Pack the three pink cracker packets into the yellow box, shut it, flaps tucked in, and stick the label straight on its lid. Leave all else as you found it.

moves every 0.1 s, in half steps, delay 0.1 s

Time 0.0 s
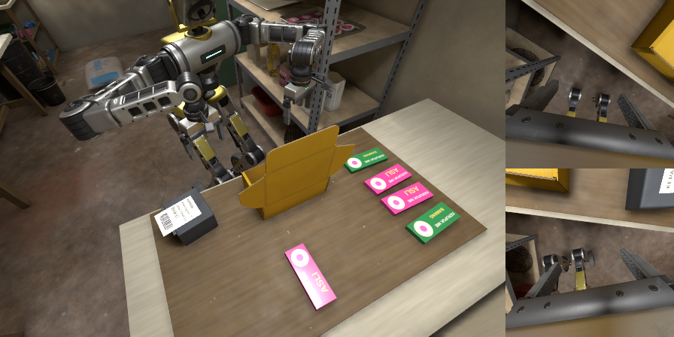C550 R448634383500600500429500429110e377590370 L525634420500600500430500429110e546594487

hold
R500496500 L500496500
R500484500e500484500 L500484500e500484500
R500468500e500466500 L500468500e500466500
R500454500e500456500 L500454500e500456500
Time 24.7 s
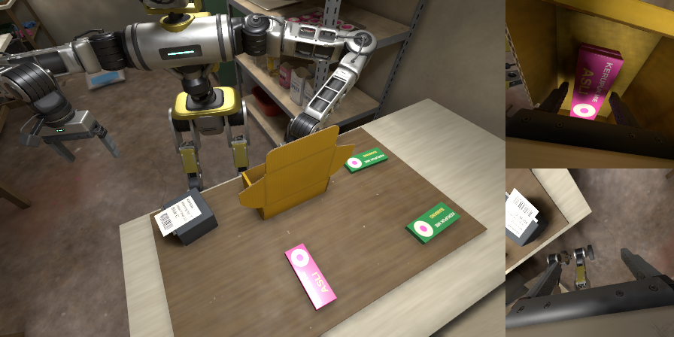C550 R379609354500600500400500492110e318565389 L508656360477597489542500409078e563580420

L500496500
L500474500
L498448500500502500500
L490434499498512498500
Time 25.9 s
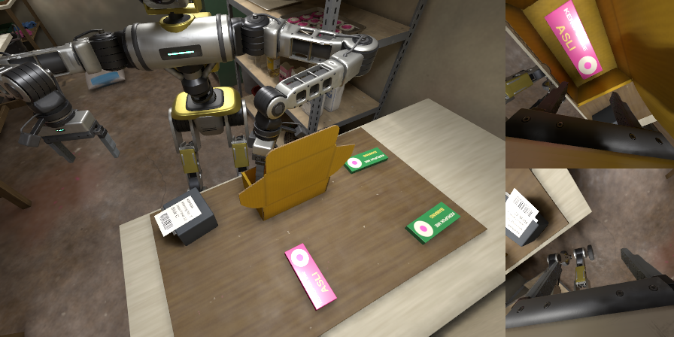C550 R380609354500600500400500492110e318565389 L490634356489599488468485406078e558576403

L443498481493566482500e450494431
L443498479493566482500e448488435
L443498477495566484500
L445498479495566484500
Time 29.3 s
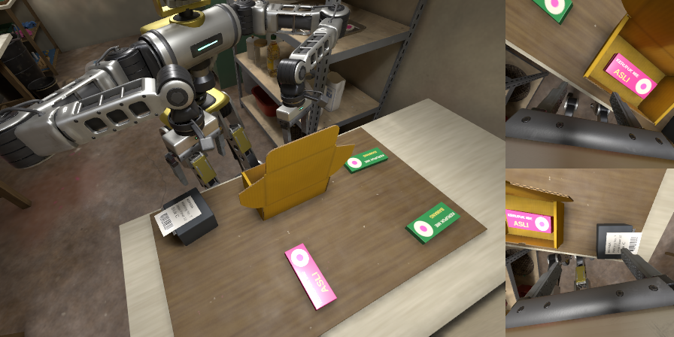C550 R458609341500600500434500425110e386565325 L522633389513599488434500425078e553572454

L500500498 B500500539
B500500530
R498500500 B500500520
B500500509
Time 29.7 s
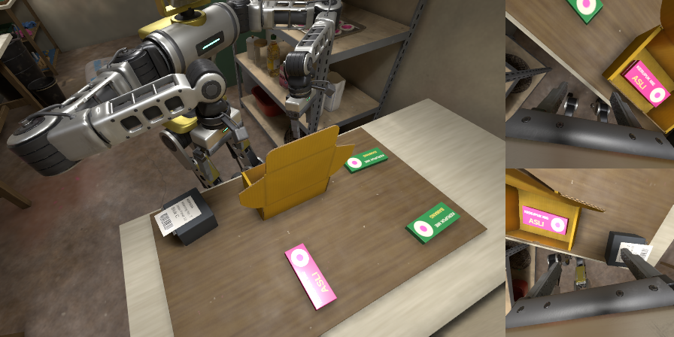C550 R470609344500600500442500418110e402565320 L527633399514599490442500418078e551572469

R498500498 L498500498
hold
hold
hold
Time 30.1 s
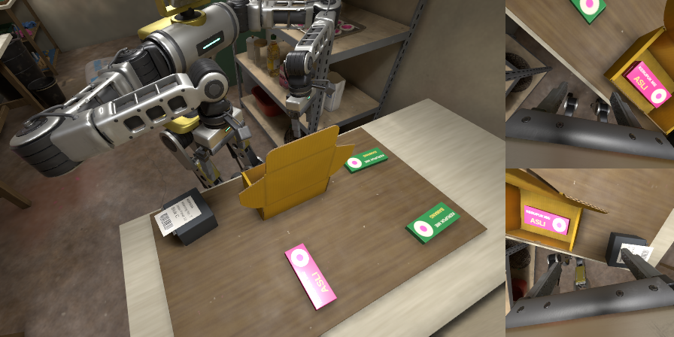C550 R470609344500600500443500418110e403565319 L527633400514599490443500418078e550572470

R506492474502502498468 L530498496
R515484443502506496500 L562496492
R523480419505516490500 L588494489
R530482404507524486500 L601494486
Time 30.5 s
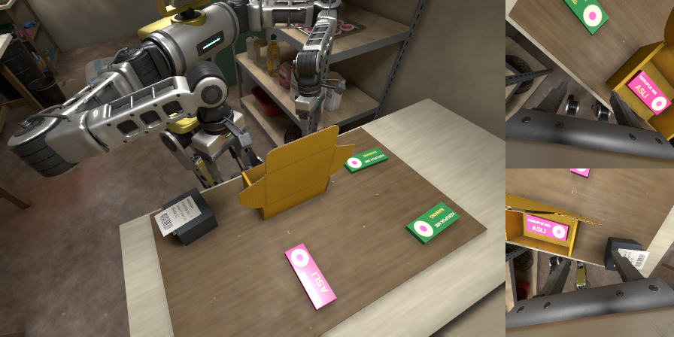C550 R472606336503600501440503420078e402565319 L536633399514599490443500418078e551572472

R542496401507528484500 L609494488
R557516407507528484500 L612494492
R567536420503526486500 L604496494
R570554432499522490500e546506495 L588496497
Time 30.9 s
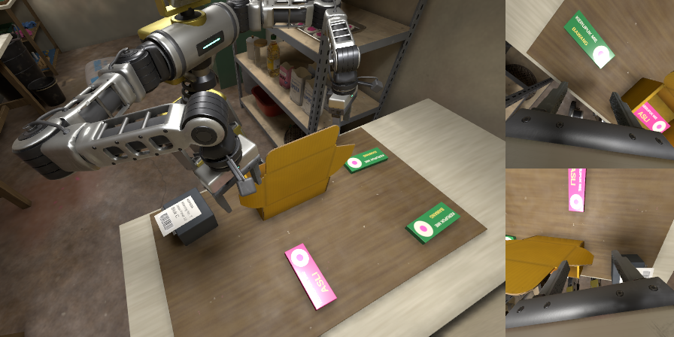C550 R483607315515599506426515435078e403567319 L561631396514599490443500418078e551572474

R571568442496518494500e558514495 L564496498
R569576448492518496500e562518498 L544496497
R568584456490516497500e564522500 L522500497
R568586460486514499500 L506502500
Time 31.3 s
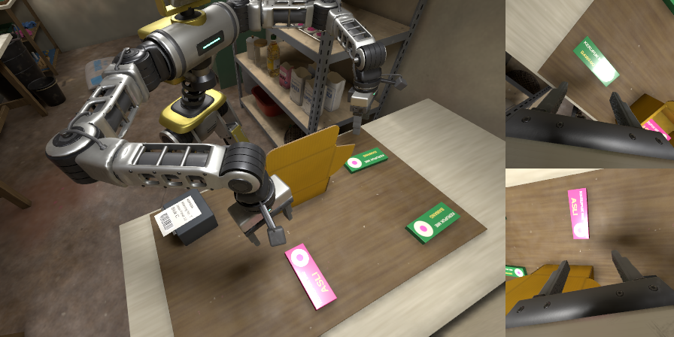C550 R498622302519598500418516445078e415570318 L574631396514599490443500418078e551572472

R566586462484516499500
R564586464482516499500 L500498500
R554584471482514499500
R543578477486512499500
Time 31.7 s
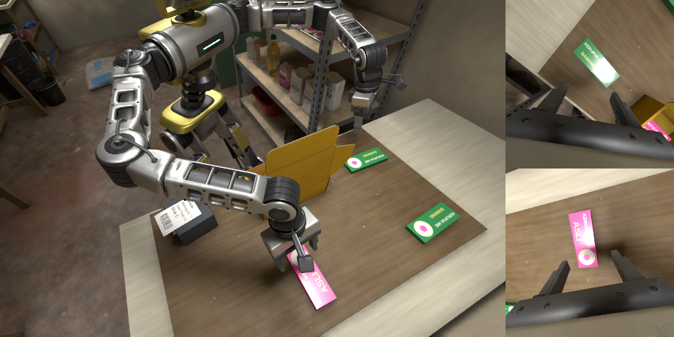C550 R511641294519597487412510454078e431576320 L574630396514599490443500418078e551573472

R525562487490506499500
R514544495494502498500
R508522500
hold
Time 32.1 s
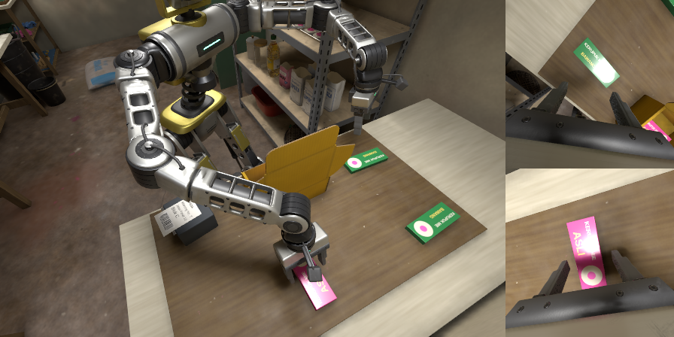C550 R516653291518596480410508457078e439583323 L574630396514599490443500418078e551573472

R500500500
hold
hold
R504500502
R508500504
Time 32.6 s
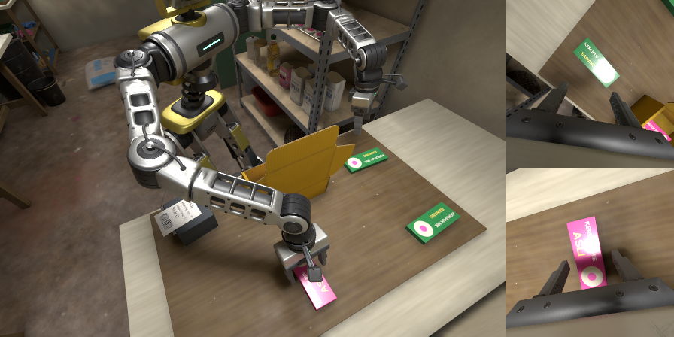C550 R516653291519596480410508457078e439583324 L574630396514599490443500418078e551573472

hold
hold
hold
R502516500
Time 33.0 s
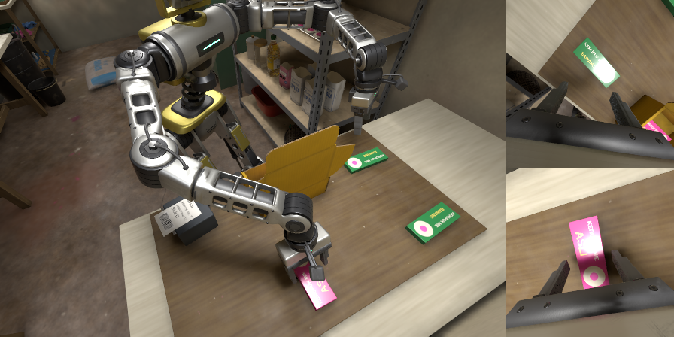C550 R517653291519596480410508457078e440583324 L574630396514599490443500418078e551573472

R504532498
R504536498
R504530498
R502518500
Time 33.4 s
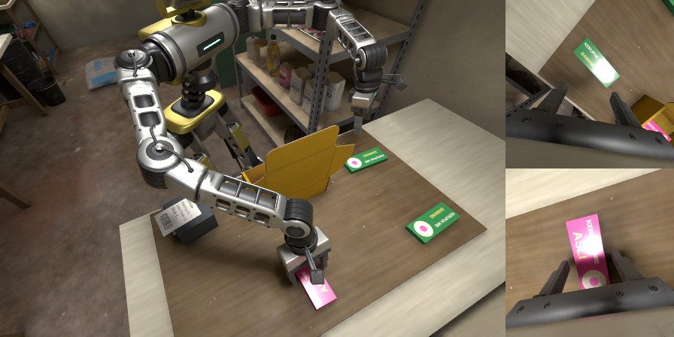C550 R518659291519596480410508457078e442586325 L574630396514599490443500418078e551573472

hold
hold
R500500500500500500477
hold
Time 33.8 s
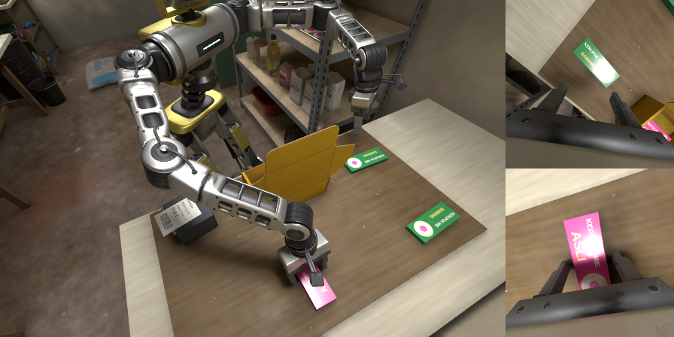C550 R518661291519596480410508457078e443587326 L574630396514599490443500418078e551573472

hold
hold
R500496500
R498474502500498500497
R496448504500500500500
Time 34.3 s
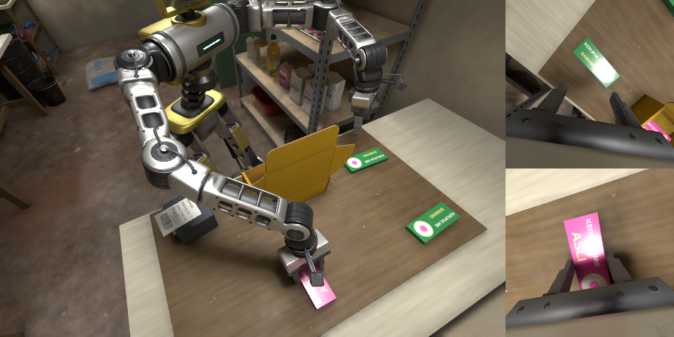C550 R518661291519596480410508457057e443587326 L574630396514599490443500418078e551573472

R492424506500504500500
R493410510502508500500
R489398513502516498500
R483390517504526496500
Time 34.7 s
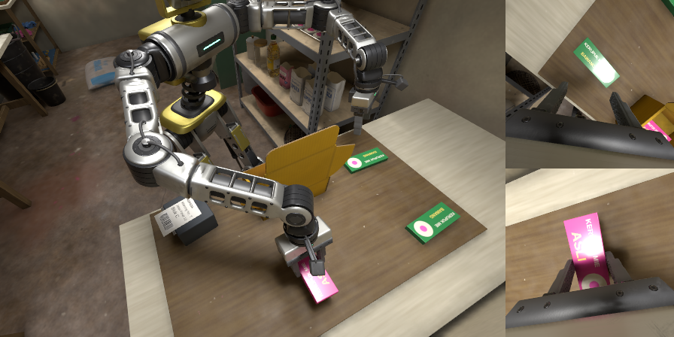C550 R517645292518596480409509459057e438579323 L574630396514599490443500418078e551573472

R475390519504538496500
R465394520506546496500
R447402521508550496500
R429412524508550498500
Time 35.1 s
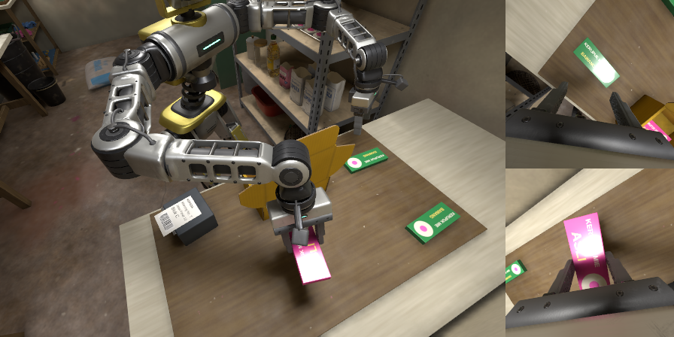C550 R511621297516596478402513485057e431569320 L574631396514599490443500418078e551573472

R415426527508548498500
R408440529508546498500e428474496
R400454536508546500500
R398464546508544502500
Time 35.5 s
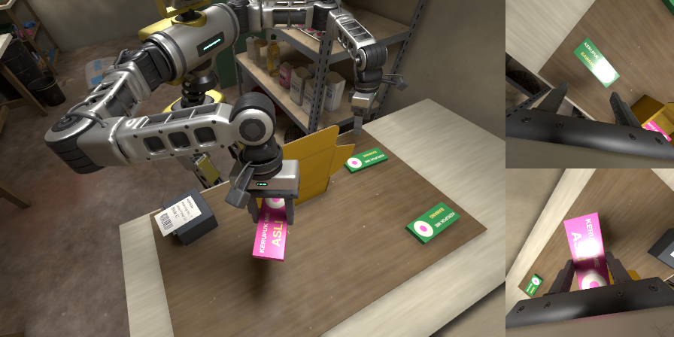C550 R494604302511597478404516522057e417563319 L574631396514599490443500418078e551573472

R405476562508544504500
R418490579508544506500
R447504595506540506500
R476520608506538508500
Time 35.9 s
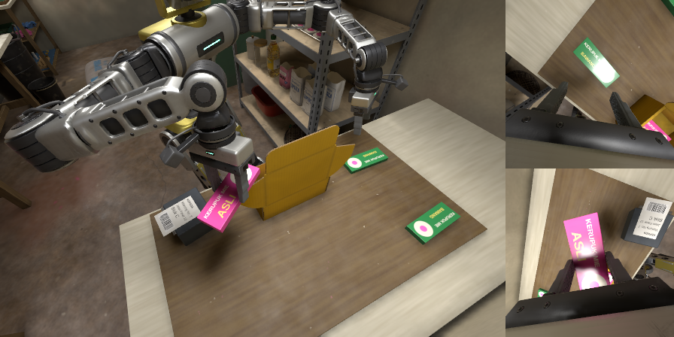C550 R473598316502598481416513553057e402562320 L574630396514599490443500418078e551573472

R508532608507536510500
R534540602505532510500e586488495
R557544591503528510500e606488500
R571546578503526510500
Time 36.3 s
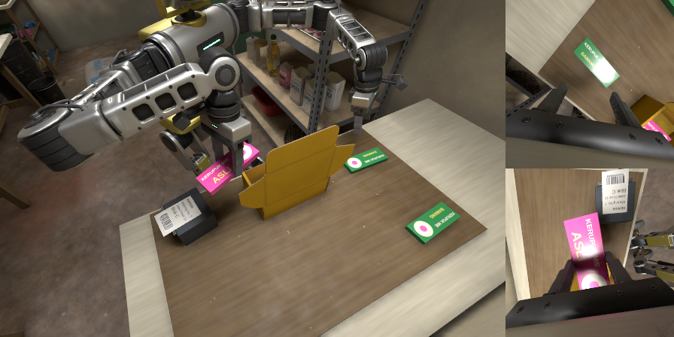C550 R474604338492598484433507574057e412561319 L574630396514599490443500418078e551572472

R582548563503524510500
R587552553500522508500
R587558543500518506500
R582564535500516506500
